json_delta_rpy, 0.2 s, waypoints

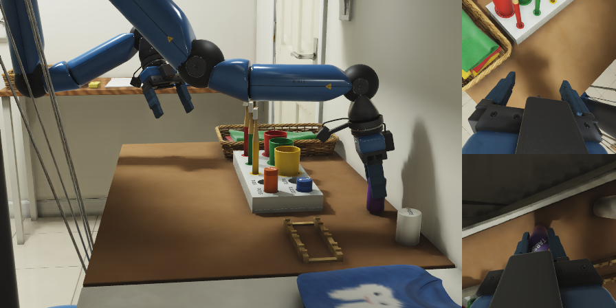R 523 -635 53, 17 -14 -98, -63 -77 0, 36. L 377 -58 141, 8 -57 -82, -99 -15 1, 94. Base. Camera -384 -1379 447, 56 78 -27, 81 -58 0

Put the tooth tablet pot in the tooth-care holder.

{"right": {"position": {"x": -0.7, "y": 2.1, "z": 16.8}, "rotation": {"roll": 0.0, "pitch": 0.0, "yaw": 2.4}, "grip": 0.30}, "left": {"position": {"x": -0.2, "y": 0.2, "z": 0.1}}, "base": {"forward": -0.2, "left": -0.1, "turn_left": 0.0}}
